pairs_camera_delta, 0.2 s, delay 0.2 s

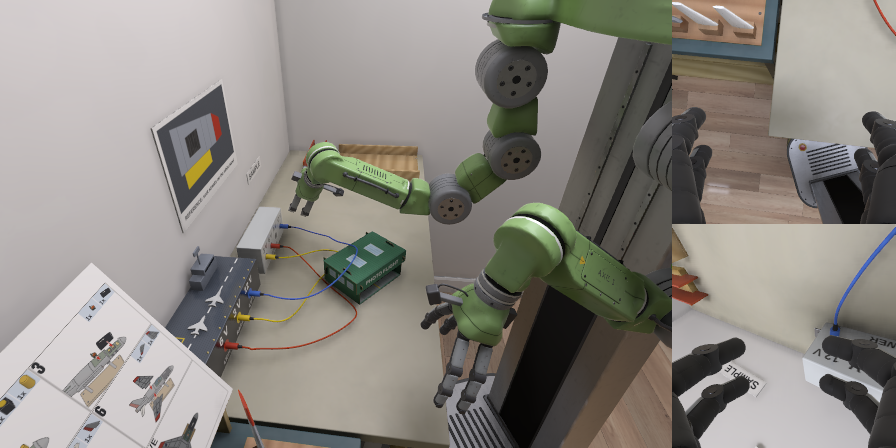R -101 -82 1154, -30 25 92, -24 91 -32, 60, tips 19 -38 138, 18 38 139, -18 38 139, -18 -39 138. L 173 220 634, -32 79 52, 6 -53 85, 126, tips 18 74 147, 18 -74 147, -18 -74 147, -18 74 147. Base. Camera 732, -3 -82 -57

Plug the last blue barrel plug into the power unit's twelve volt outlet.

R: position x=+6 y=-7 z=-5 rotation rx=+0.8 ry=-0.1 rz=+0.2 grip=-1 thumb thumb_x=+0 thumb_y=+1 thumb_z=+0 index index_x=+0 index_y=+0 index_z=+0 middle middle_x=+0 middle_y=+0 middle_z=+0 ring ring_x=+0 ring_y=+0 ring_z=+0 | L: position x=+0 y=+0 z=+0 | base forward=+0 left=+0 turn_left=+0.0
